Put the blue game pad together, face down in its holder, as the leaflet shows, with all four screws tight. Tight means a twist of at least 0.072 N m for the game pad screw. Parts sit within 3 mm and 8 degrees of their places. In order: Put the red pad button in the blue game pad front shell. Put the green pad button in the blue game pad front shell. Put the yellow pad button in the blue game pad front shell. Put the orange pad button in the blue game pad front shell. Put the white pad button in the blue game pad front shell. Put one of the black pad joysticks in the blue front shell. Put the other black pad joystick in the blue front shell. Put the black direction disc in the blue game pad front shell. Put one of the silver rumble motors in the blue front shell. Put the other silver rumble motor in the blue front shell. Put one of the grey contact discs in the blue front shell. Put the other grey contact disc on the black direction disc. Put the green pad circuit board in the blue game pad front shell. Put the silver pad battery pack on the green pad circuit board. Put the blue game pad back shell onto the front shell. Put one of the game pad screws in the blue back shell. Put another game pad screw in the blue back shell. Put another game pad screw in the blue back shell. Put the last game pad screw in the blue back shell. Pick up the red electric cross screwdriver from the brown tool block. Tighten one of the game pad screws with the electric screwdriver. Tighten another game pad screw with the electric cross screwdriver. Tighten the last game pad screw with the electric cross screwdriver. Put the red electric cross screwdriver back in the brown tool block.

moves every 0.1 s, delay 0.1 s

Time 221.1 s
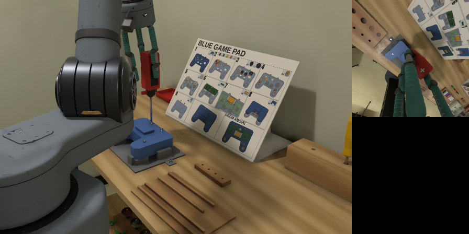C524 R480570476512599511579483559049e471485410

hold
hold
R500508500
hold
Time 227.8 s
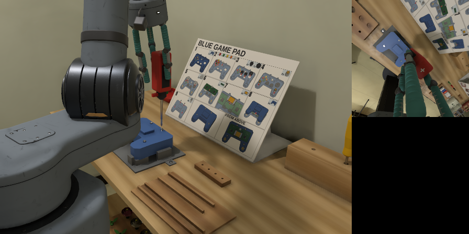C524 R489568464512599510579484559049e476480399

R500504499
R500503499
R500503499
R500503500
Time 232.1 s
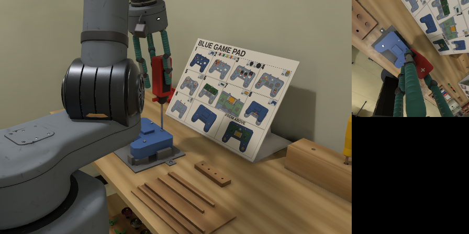C524 R489571464513598512578482560049e476480399

hold
R500508499499498501500
R500507498500495500500
hold
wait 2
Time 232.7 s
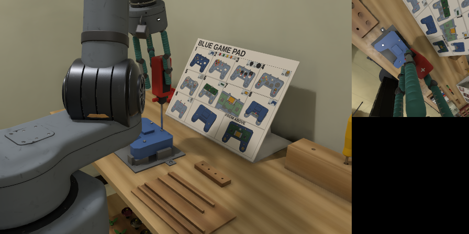C524 R489571464513598514575481563049e476480397

hold
R500493500
R501480499500500500500
R504474498
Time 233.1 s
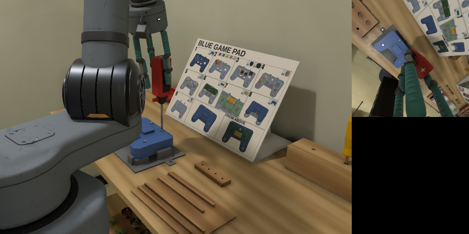C524 R489569464513598513575482563049e476480396

R510477495
R525483492
R539487488500501500500
R547491483
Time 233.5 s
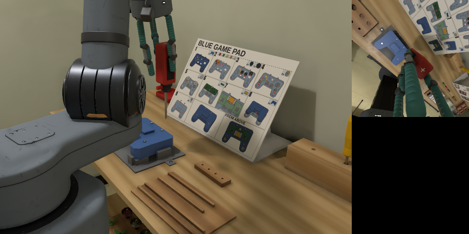C524 R494561462513598513575481563049e477479394

R549495482500501500500
R550498482500501499500
R550499483500502499500
R550499483
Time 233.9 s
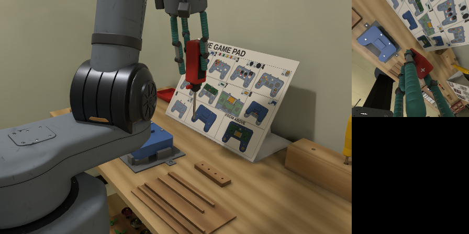C524 R515559454513598513576482562049e486479389

R550499482
R550499482501501499500
R550498483501502499500
R549498483
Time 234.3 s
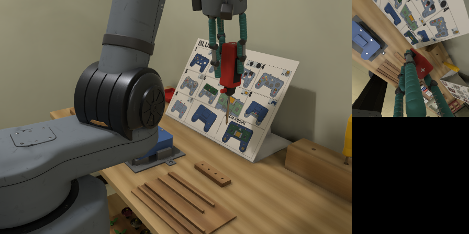C524 R539559446513598513578482560049e499481386

R550499483500501499500
R550499482500502499500
R550499482
R550499483
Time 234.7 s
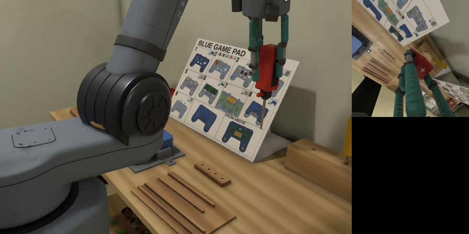C524 R558559439513598512579482559049e508485386

R549500483501501499500
R546501484
R541503486500501499500
R529505491500501499500
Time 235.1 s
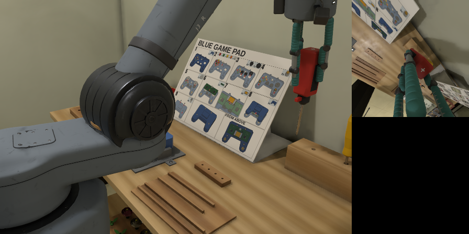C524 R581559431513598512580482558049e525495386

R517507496
R507504499
R502500499
hold
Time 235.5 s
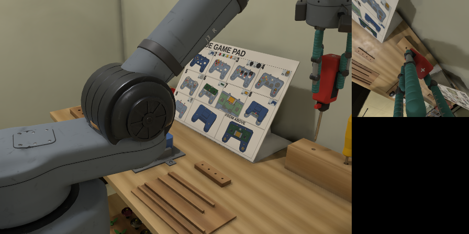C524 R587562429514598512580482557049e529498386

hold
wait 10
R500500500
R499503500501501499500
R498507500
